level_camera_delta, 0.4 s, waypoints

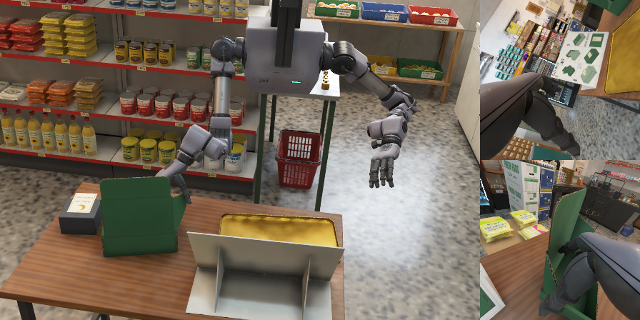R -183 951 1300, 11 93 -34, -96 1 -28, 96, tips 16 -13 123, 26 102 125, 5 107 125, -16 106 121, -40 102 103. L 508 914 1394, 10 78 -61, 69 38 61, 96, tips 15 12 123, 26 -105 124, 5 -106 125, -16 -106 122, -40 -102 103. Base. Camera 1137, 2 52 86, 100 -4 0

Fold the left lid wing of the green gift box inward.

R461500513485487495500t498501500i500506498m500500500r500500500l500500500 L499500500500500500500t500500500 B500500500
